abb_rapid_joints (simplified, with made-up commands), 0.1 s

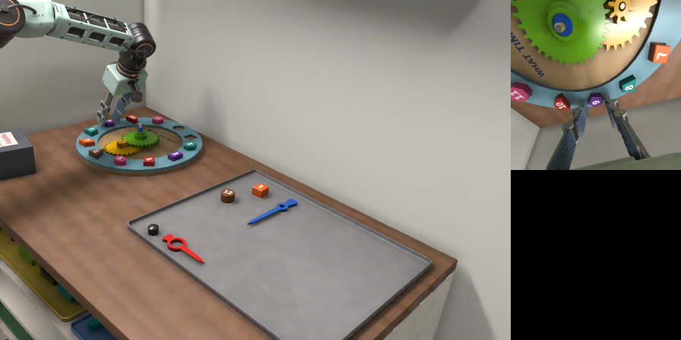R joints -13 79 -36 36 68 77 76, 731 164 48, 2 49 -87, -100 5 0, 38. Torso joints 320. Base. Camera -152 -973 639, 72 51 -46, 61 -79 8
MoveAbsJ [-12.7,79.0,-36.3,36.3,67.9,77.0,75.9], v10, fine, tool0;
g_MoveTo 38.3;
Set_torso [320.0];
Set_base [0.0,0.0,0.0];

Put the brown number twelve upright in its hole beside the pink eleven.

MoveAbsJ [-12.9,77.8,-36.5,36.9,67.4,77.7,75.9], v50, fine, tool0;
g_MoveTo 45.5;
Set_base [0.0,-0.2,0.0];
